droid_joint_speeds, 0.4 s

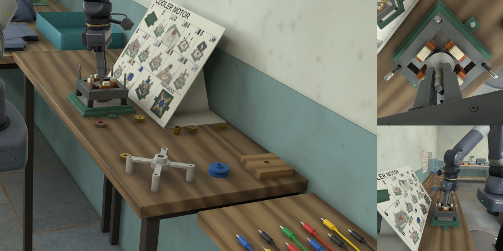R joints -36 38 92 -8 48 71, 440 245 919, 10 -6 -99, -49 -87 0, 12. Torso joints 518. Camera -128 -1303 1442, 45 81 -37, 89 -44 10

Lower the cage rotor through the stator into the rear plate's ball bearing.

[-0.02, 0.00, 0.01, -0.03, 0.00, 0.04, 0.79, 0.000]
